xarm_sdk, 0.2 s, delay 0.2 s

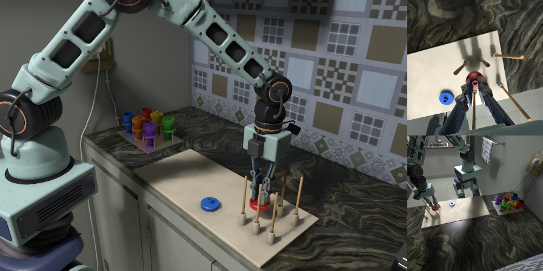R 292 -466 89, 0 0 -100, -34 -94 0, 14. Base. Camera -378 -642 560, 81 41 -42, 46 -89 2
arm.set_servo_cartesian([291.5, -466.3, 89.3, -180.0, -0.2, -19.7])
arm.set_gripper_position(87)
base.move(0.0, 0.0, 0.0)

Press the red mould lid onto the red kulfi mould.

arm.set_servo_cartesian([339.1, -387.3, 126.9, -179.6, 0.3, -18.2])
arm.set_gripper_position(59)
base.move(0.1, 0.0, 0.0)
